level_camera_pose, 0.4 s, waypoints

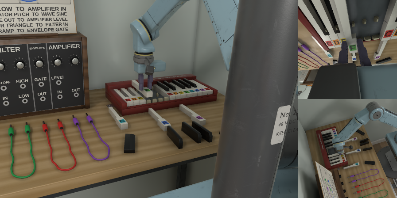R -10 333 947, 0 100 0, 90 0 43, 21. Camera 415, 1 37 93, 100 -4 0
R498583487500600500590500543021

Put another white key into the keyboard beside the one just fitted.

R497587488500600500590500543000
